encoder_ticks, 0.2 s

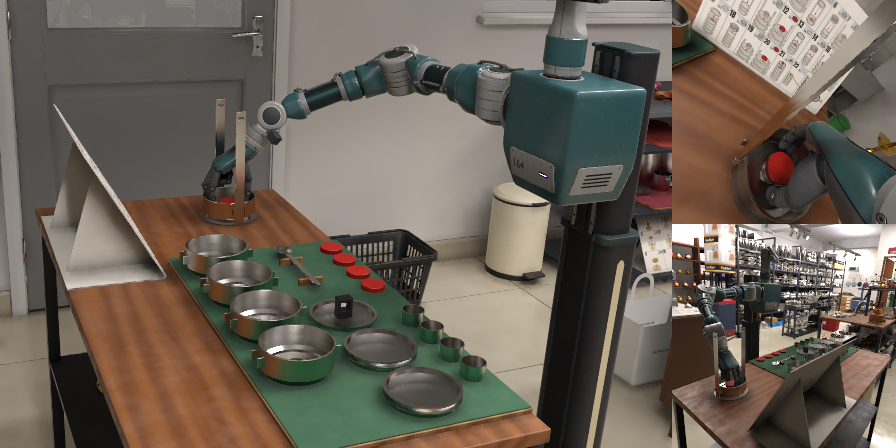R joints 87 86 -112 68 114 -32 -22, 481 -619 44, -1 2 -100, 99 -13 -1, 56, tips 15 11 124, 24 83 126, 6 82 125, -10 41 64, -22 40 59. Torso joints 654. Base. Camera 1129 1317 737, -41 -85 -34, -91 41 5
3042,3025,773,2826,3345,1684,1799,56,15,11,124,24,83,126,6,82,125,-10,41,64,-22,40,59,654,0,0,2048

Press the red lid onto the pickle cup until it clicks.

3052,3031,781,2833,3327,1670,1812,56,15,11,124,24,83,126,6,83,125,-10,41,66,-21,40,59,654,0,0,2048
